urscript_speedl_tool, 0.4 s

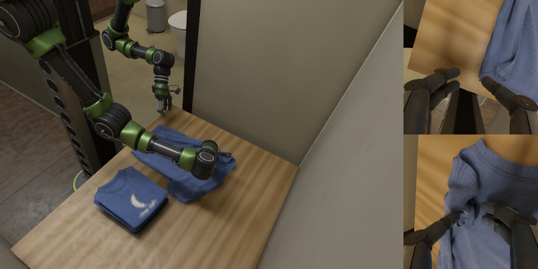R 123 863 674, 22 87 45, -7 47 -88, 32, tips 0 -25 145, 12 24 147, -12 24 146. L -97 820 897, 13 99 -8, -23 -5 -97, 32, tips 0 25 145, 12 -24 147, -12 -24 146. Base. Camera 903, 7 73 68, 100 -9 0

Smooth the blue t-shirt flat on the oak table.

speedl(in_tool([-0.001, -0.003, -0.003, 0.00, 0.00, 0.00]), a=5) # right
rq_move(189) # right
set_thumb([0.000, 0.000, 0.000]) # right
set_index([0.000, 0.000, 0.000]) # right
set_middle([0.000, -0.002, 0.000]) # right
speedl(in_tool([0.000, 0.000, 0.000, 0.00, 0.00, 0.00]), a=5) # left
rq_move(190) # left
set_thumb([0.000, 0.000, 0.000]) # left
set_index([0.000, 0.000, 0.000]) # left
set_middle([0.000, 0.000, 0.000]) # left
set_base([0.000, 0.000, 0.000])
